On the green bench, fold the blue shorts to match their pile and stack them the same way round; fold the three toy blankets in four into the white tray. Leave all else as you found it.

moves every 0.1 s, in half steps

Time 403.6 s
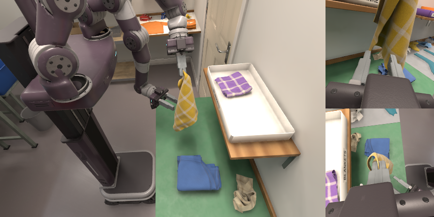C548 R513607386506578437401500490002e469514393 L507659398578504437437500422036e468588431

L497498501
hold
R496498500500502500500
hold
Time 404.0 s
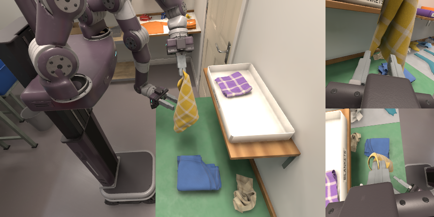C548 R513607386506578437401500490002e469514393 L507659398578504437437500422036e468588432

R498498499
hold
hold
hold
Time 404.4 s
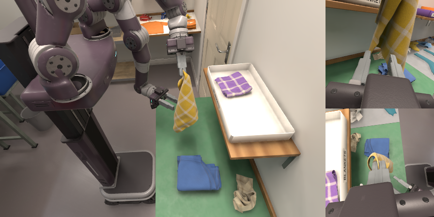C548 R513607386506578437400499490002e469515393 L507659398577504437437500422036e468588432

hold
hold
hold
hold
